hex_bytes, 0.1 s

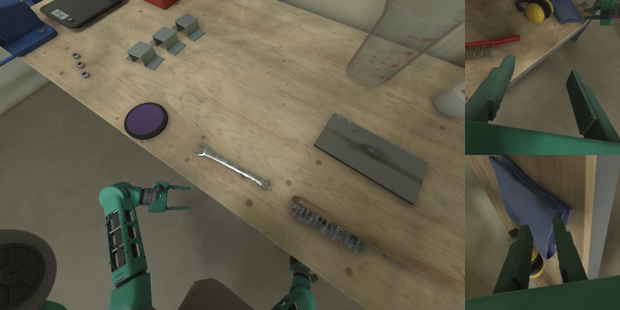R 349 912 -128, 33 60 73, -30 80 -52, 26. L -186 671 67, 85 53 2, 2 0 -100, 66. Base. Camera 1202, 0 93 36, 100 0 0

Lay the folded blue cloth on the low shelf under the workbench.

8017E07988078078E0A188008008008008008005C9800800800
